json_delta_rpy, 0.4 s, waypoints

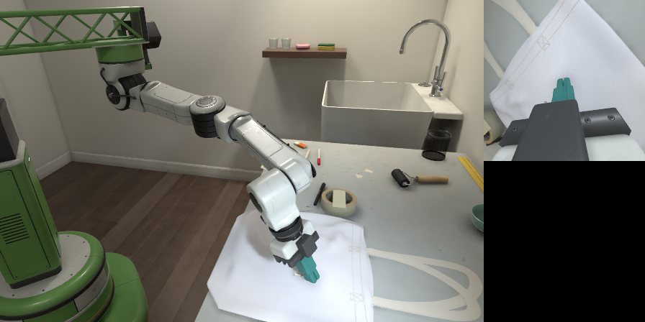R 524 -729 778, 31 -28 -91, -94 -24 -25, 1. Camera 152 -1112 1327, 43 78 -45, 87 -49 -3

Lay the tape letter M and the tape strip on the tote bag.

{"arm": {"position": {"x": -3.0, "y": -1.4, "z": -7.2}, "rotation": {"roll": -1.4, "pitch": 1.9, "yaw": 0.0}}}
